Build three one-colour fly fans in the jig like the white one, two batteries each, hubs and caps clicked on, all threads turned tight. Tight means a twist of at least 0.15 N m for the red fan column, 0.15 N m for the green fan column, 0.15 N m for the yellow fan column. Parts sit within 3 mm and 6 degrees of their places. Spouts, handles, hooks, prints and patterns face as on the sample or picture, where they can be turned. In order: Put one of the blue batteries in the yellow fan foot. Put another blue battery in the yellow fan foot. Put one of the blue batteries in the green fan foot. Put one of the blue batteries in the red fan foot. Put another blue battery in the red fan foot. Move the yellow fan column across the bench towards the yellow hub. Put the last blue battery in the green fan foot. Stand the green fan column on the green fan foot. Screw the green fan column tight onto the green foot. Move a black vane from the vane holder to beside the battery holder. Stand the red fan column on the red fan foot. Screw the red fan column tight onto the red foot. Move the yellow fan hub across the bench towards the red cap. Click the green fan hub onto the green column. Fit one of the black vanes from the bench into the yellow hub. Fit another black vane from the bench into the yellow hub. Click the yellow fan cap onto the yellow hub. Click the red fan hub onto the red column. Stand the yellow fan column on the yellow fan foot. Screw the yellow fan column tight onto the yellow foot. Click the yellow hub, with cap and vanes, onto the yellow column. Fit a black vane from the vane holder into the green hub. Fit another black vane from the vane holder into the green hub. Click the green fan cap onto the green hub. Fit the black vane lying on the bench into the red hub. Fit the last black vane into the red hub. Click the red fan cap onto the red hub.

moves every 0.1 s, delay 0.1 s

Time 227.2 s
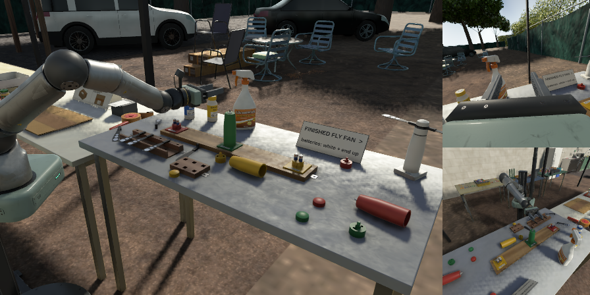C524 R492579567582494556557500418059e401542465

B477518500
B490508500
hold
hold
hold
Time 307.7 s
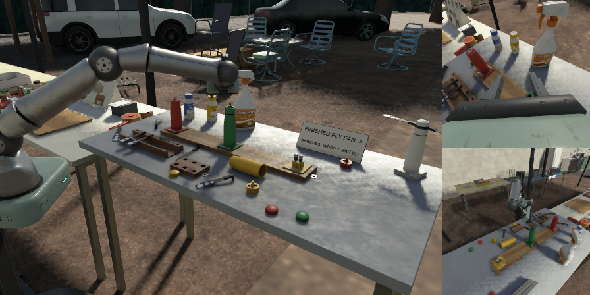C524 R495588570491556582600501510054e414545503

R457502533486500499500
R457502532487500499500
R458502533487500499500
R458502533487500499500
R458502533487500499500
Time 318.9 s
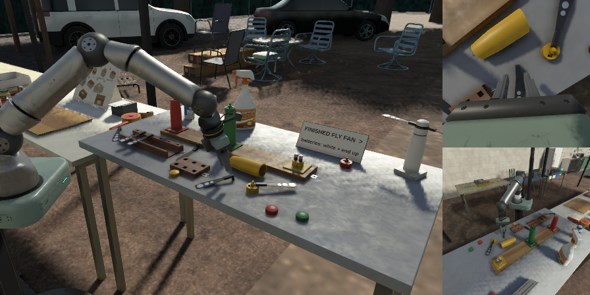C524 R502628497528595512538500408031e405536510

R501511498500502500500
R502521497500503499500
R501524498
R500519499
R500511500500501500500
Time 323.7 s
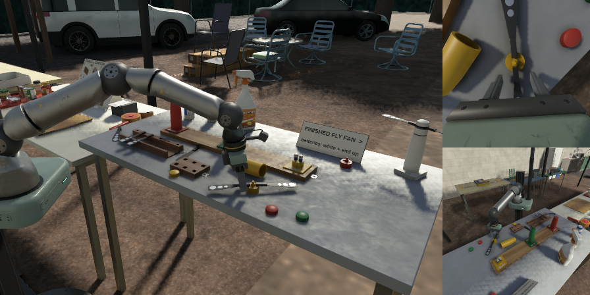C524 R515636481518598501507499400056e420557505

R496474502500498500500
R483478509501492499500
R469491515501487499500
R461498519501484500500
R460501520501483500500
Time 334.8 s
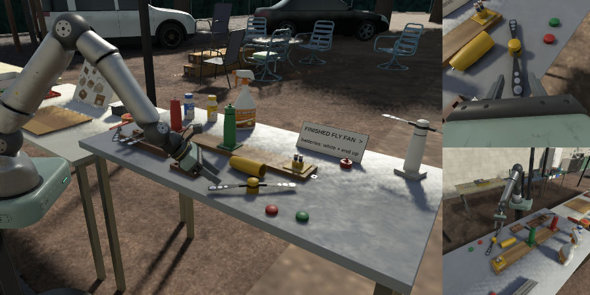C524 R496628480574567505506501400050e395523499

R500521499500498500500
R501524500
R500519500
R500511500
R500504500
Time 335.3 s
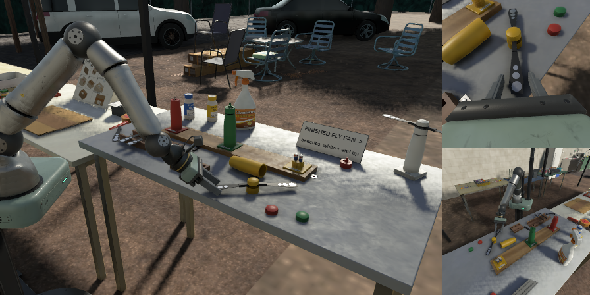C524 R496638480574567506508501400050e400528501

hold
hold
R500500500501500500471
hold
R500500500500500500500
hold
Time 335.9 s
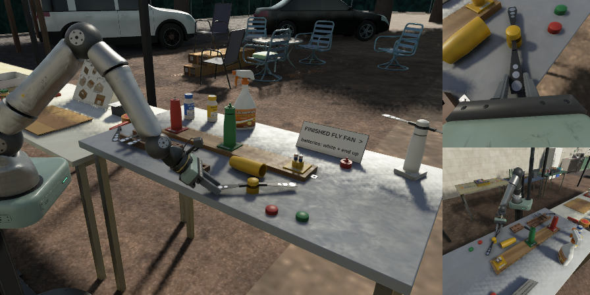C524 R496638479574566507508501400028e401529501

R500498500
R500488500
R500477500500500500490
R499473499
R500477499
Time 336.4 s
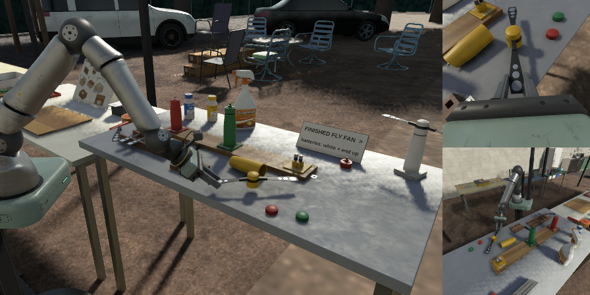C524 R496631480574567507508501400028e398526500

R500487500
hold
hold
hold
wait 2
R508498501496498498500
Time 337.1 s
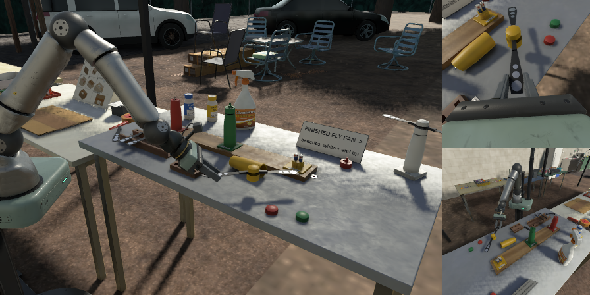C524 R496627479574567507508501400028e394522497

R516495501492495496500
R520494501490493495500
R522493500489493495500
R524492501489493495500
R524493501488492495500
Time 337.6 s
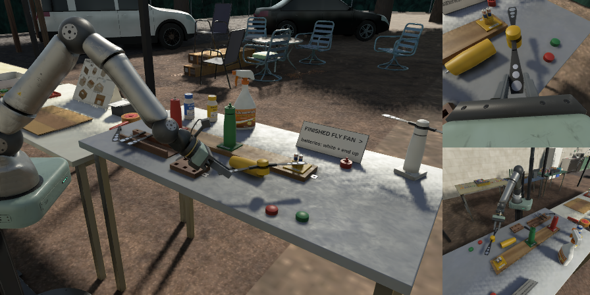C524 R505624480578562504518484403028e397525501

R523493500488492494500
R523492500488493494500
R523493500487494495500
R524493501487494495500
R524493501487494495500
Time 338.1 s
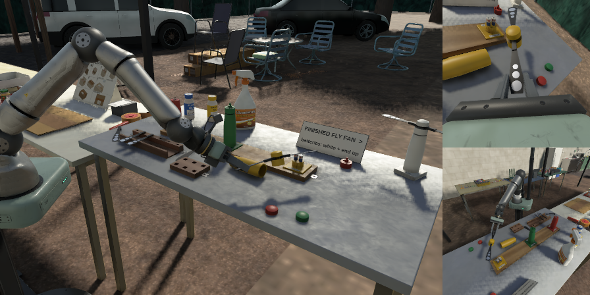C524 R518620480583555502528460413028e402533508

R523492500487494495500
R523492500487494495500
R523493500488494495500
R523493500487494496500
R523493500487495496500
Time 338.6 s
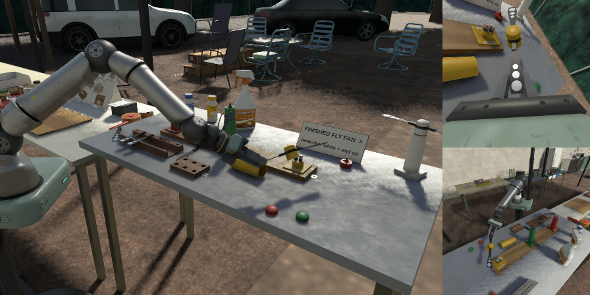C524 R531616480588548499533438429028e408542513

R523493501487495495500
R523493500487495495500
R523492500486495495500
R523492500486495496500
R523493501487496496500
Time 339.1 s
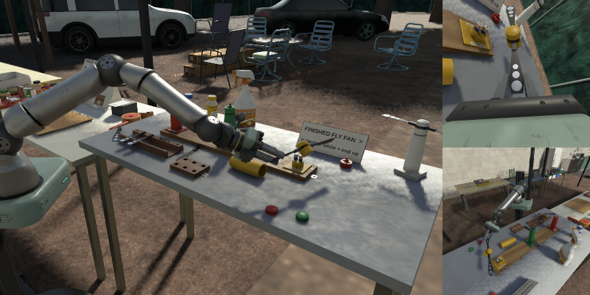C524 R544612480592540497533419451028e413553516

R523493500487496496500
R523495501486496496500
R524495500486496495500
R524496500486497495500
R523497500486497496500
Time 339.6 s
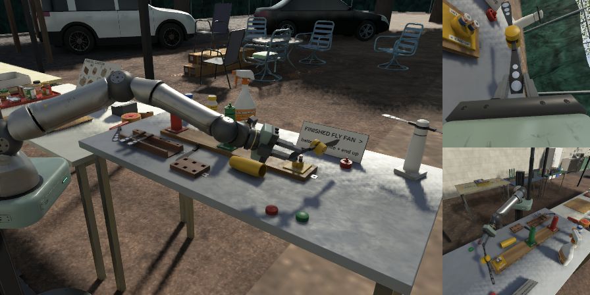C524 R557609481595532494530407477028e419565516

R523498501486497496500
R524498500486497496500
R523499501486497497500
R521499500487498497500
R518499500490498497500
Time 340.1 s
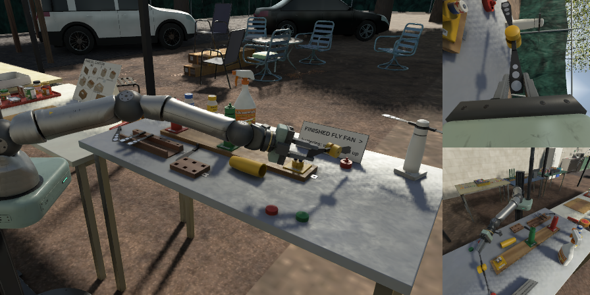C524 R570608481597524492524403504028e426579509

R513499500493498498500
R506499500496499498500
hold
R501499501500500500500
hold
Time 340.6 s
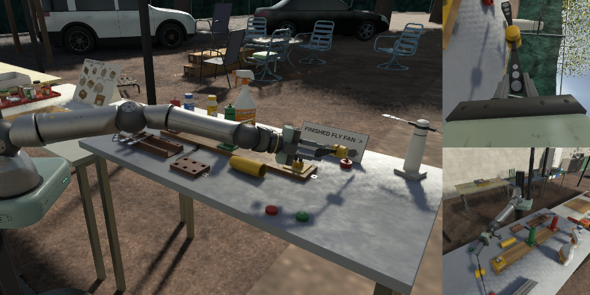C524 R574608481598520492521403513028e428586502

hold
hold
hold
R502509496503499498500
R505517492506497497500
R506521490506496496500
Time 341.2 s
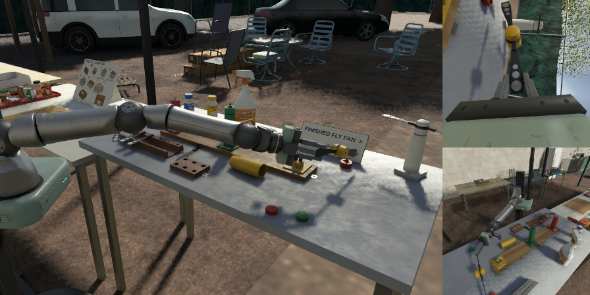C524 R575609481598519492520403511028e429587501

R505520492505497496500
R503520496503498498500
R501518499
R500512502500498500500
R500506503500497501500
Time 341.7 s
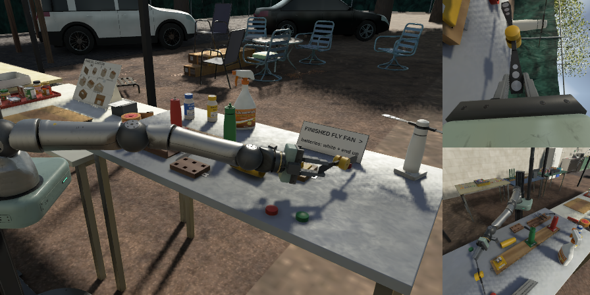C524 R577620477599516498516401505028e430599493

R499501503499496501500
R499498504499495501500
R499498505499495502500
R499497504499495502500
R500496504499495501500
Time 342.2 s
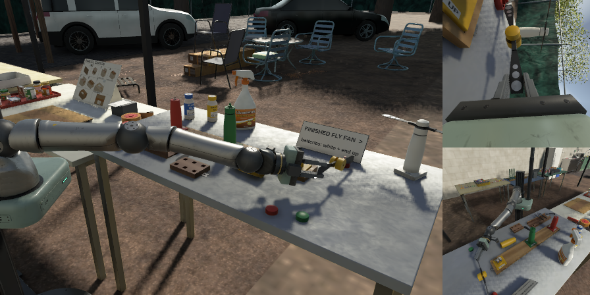C524 R576621479598518506517402508028e430599492

R500496504499495501500
R499495506498495501500
R498493508498495502500
R497493508498496502500
R497493507497496502500
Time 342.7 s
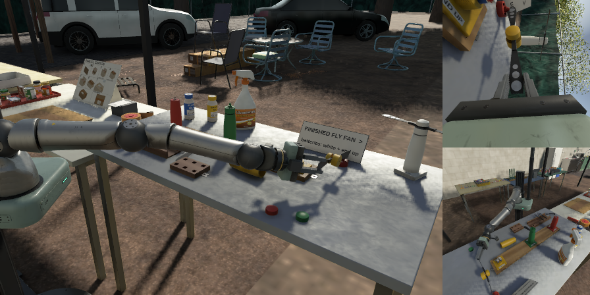C524 R576618482597521514519403512028e431596490

R498493507497496502500
R498494506498496502500
R498495506498496502500
R498495505498496502500
R498496502
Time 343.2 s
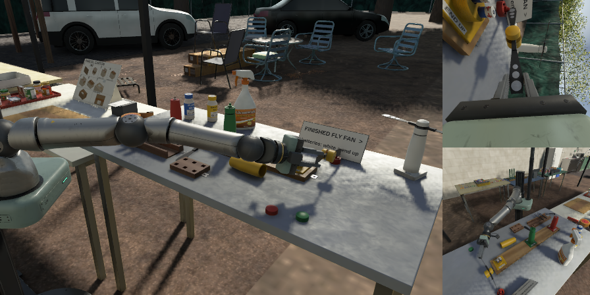C524 R575615486595525520522404519028e430593491

hold
R500500501500500500500
hold
hold
R499499501501499502500
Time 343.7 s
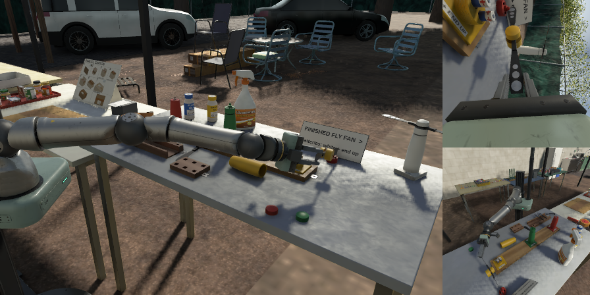C524 R574614487594527522522405520028e430592492

R498498503502499504500
R497497503502498505500
R497497504501498505500
R496497502500498504500
R496496504499496503500
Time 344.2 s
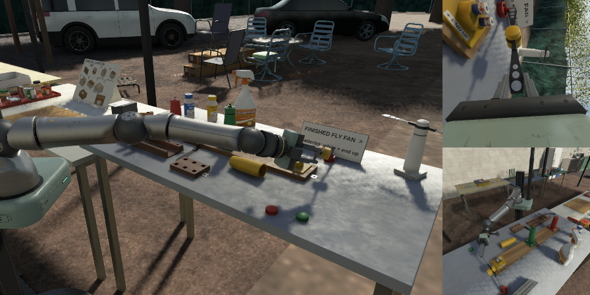C524 R573613488591532524528406519028e430591490

R496495505499495502500
R496495504498496502500
R493494507498497501500
R490494508498498501500
R489495509498499502500
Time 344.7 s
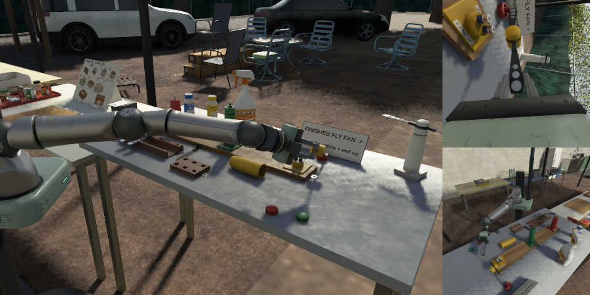C524 R570610490588537530531408523028e430587492

R490496507498500502500
R494498504
hold
hold
hold
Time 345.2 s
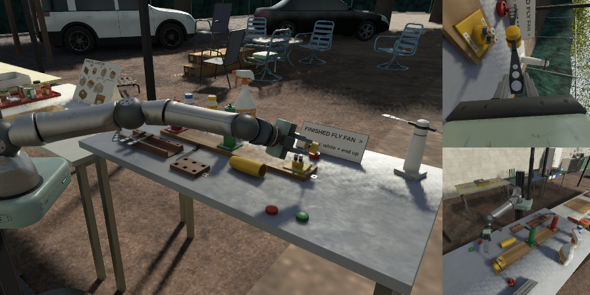C524 R566609493587539529532409526028e428583501

R494500504499500500500
R489499509
R486498512499500500500
R486498509
R486498508499500500500
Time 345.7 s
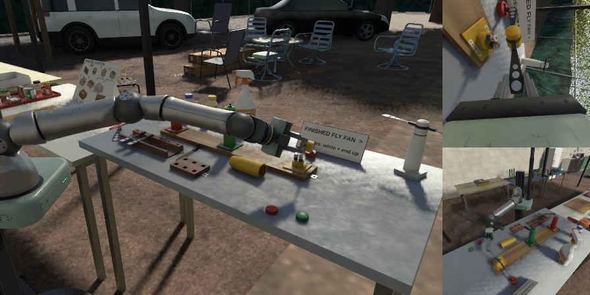C524 R562608496587540529532409527028e426580508

R486499508
R486499508499500501500
R485499507
R485499507
R485500507
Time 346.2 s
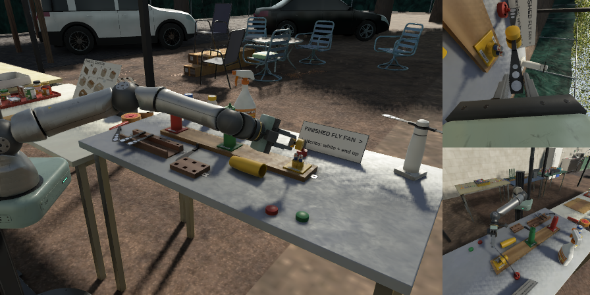C524 R554608500587541528533410529028e421574519

R486501506e491497516
R488501505
R493500503
R498500501
hold
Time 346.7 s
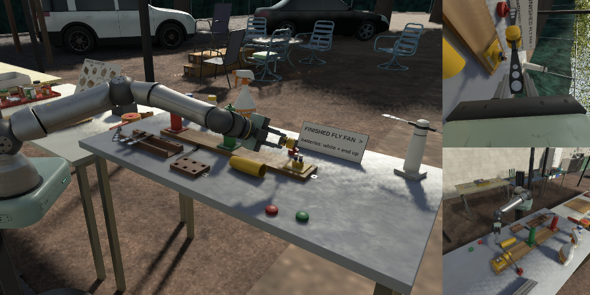C524 R548608503587541528533410529028e416572527

hold
hold
R494500503501500499500
R487500506
R484500508502500500500
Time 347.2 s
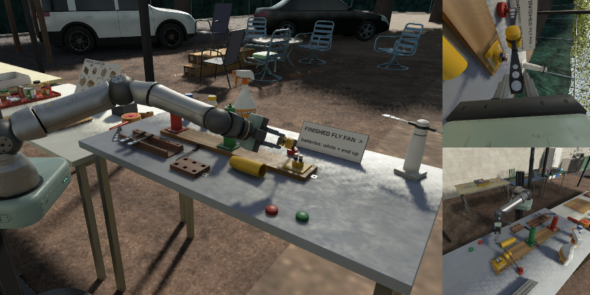C524 R546608504587540528532410528028e416571527

R484502507
R484503506501500500500
R484502506501500499500e490499514
R484502506501500499500
R484503505502500499500
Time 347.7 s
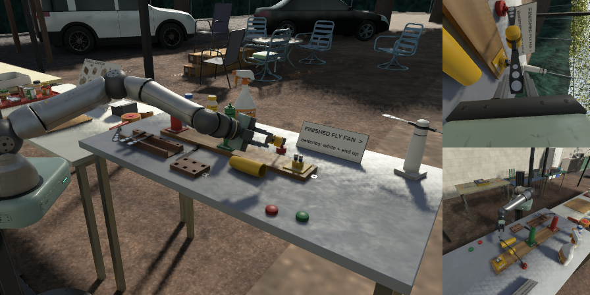C524 R537609507587539529532409526028e410568535

R484503505
R485503506501500499500
R485503506501500499500
R486502505502500500500
R493497502
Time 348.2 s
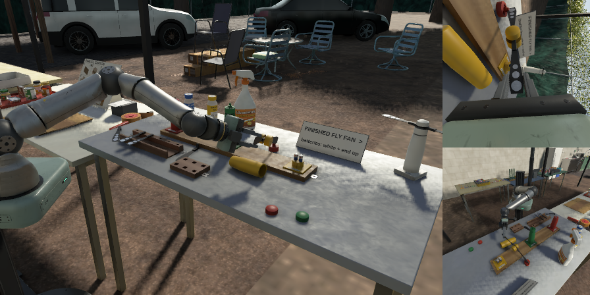C524 R528610510588536530530408523028e404567541

R500490499501500500500e499497500
R504485494502502499500
R504483493502504498500
R503483493503505498500
R502486495503504498500
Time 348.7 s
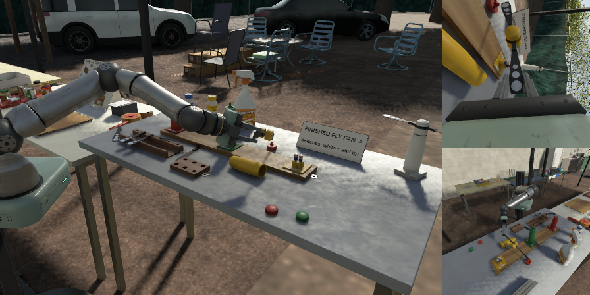C524 R528604509590534528530406519028e403563541

R501492497
hold
R500500499500501500500
hold
hold
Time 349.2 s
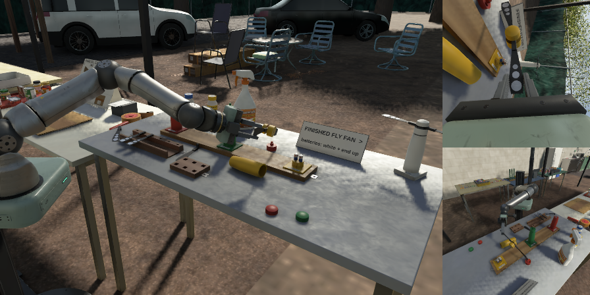C524 R529601507591532525529406516028e402561541

R496501497504502502500
R492501494508504504500
R489500491510505506500
R487500490511505507500e494484495
R486501489512506507500
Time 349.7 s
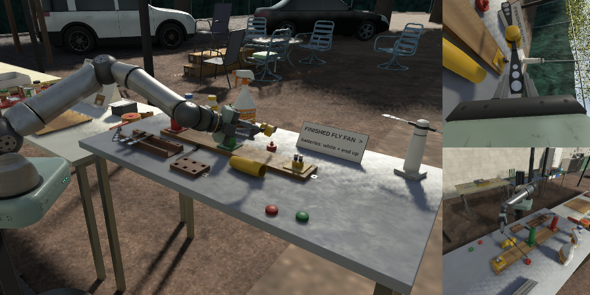C524 R525601504590535524536407503028e400557540

R487501490512507507500
R487501490512507507500
R487501490512507506500
R487501489512508506500
R486500489512508506500
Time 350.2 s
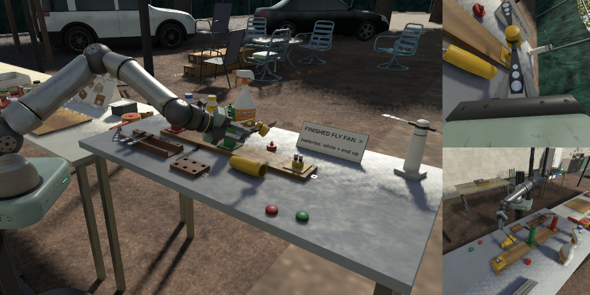C524 R518602499589541521546414476028e397548536

R486500490512507506500
R487501490511507506500
R487501489511508506500e494487493
R487502489511509506500
R488503491511509506500
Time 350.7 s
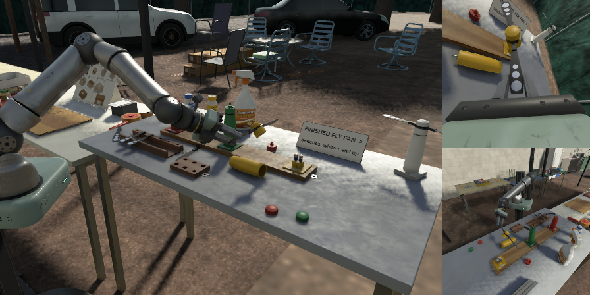C524 R510602493586547518549428452028e393539532

R489505492511508506500
R491508492511508505500
R492511493511509505500
R493512495511509505500
R493514495511509505500
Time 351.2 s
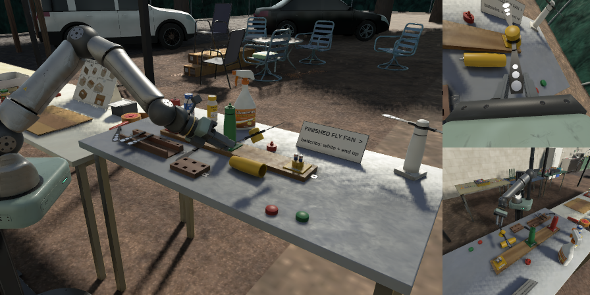C524 R505606489584553514546445430028e391533527

R494516495511510505500
R495516496511510505500e503500497
R495515496510510505500e503501497
R495516495510510505500e503500496
R494515495511510504500e504500495
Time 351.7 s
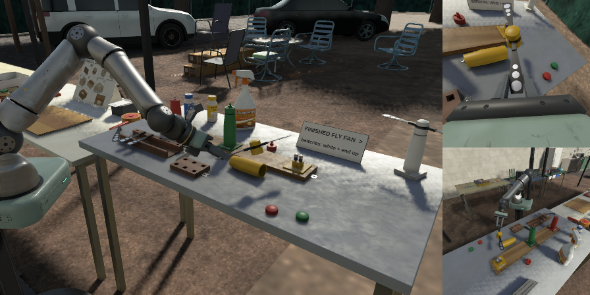C524 R502615486581558510536466413028e392532525

R494515496511510504500
R494516496510510504500
R494516495510510504500
R495515495510511504500
R495515496509511504500
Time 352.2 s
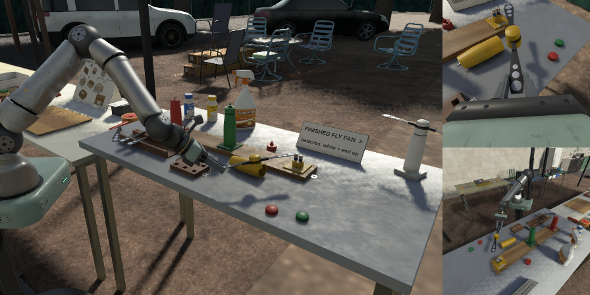C524 R499624483578563507519487403028e394532522

R494515496509510504500
R494515496509510503500
R496512496507508502500
R497509498505506502500
hold
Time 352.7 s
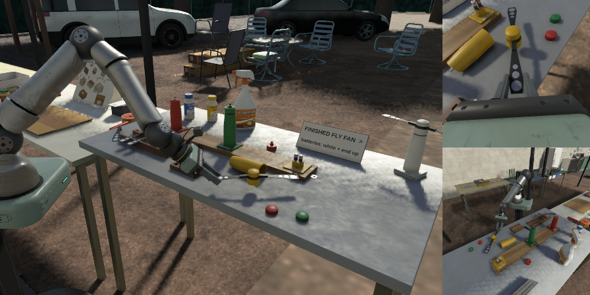C524 R496631481575567503502502400028e396532519

R499501499501501500500
hold
hold
R501508500
R501515500
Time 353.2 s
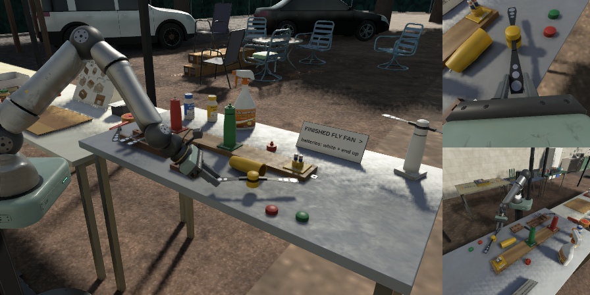C524 R496632481574567503500504400028e397532519

R500515500
R499510500
R500505500
R500502500499500500500
Re500503504
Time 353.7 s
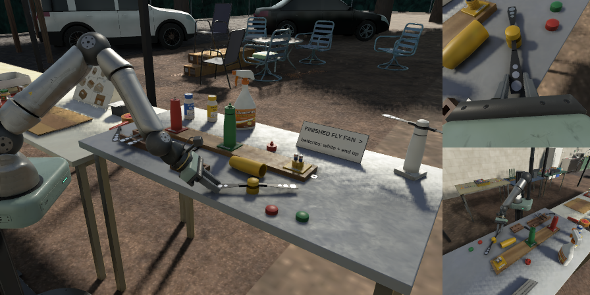C524 R496638481575567502500504400028e400537521

hold
hold
hold
hold
hold
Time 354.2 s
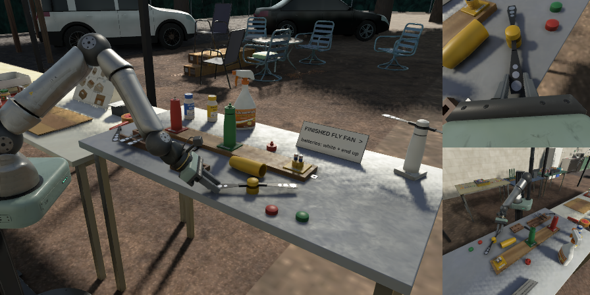C524 R496638481575567502500503400028e400538522

R500500500500500500532
hold
hold
hold
R500498500
R501487501
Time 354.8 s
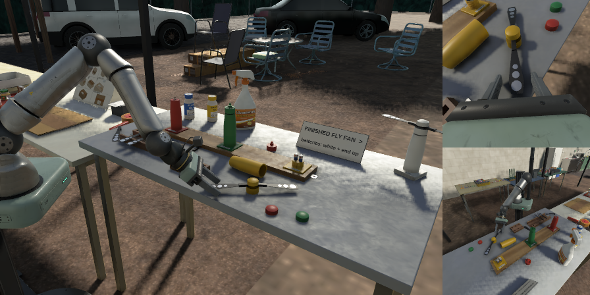C524 R496638481575567502500503400060e400538522

R502476503
R510474514500496501500
R519479528500491501500
R527484537500489500500e501497494
R530486542500487499500e505504498
